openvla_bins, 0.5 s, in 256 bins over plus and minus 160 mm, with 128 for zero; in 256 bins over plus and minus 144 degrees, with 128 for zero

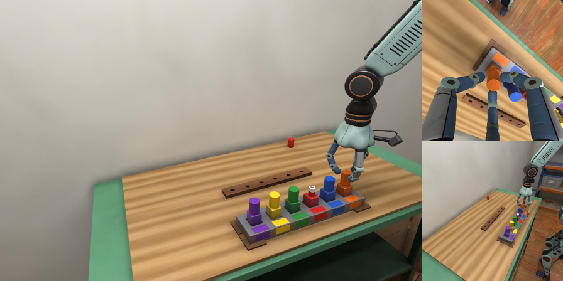R 381 88 748, 6 90 43, -90 24 -38, 34, tips 0 -25 146, 22 12 146, -21 12 146. Base. Camera 1376, -6 -91 -42

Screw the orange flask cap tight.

128 128 128 125 81 106 62 128 127 129 128 128 128 128 128 128 128 128 128
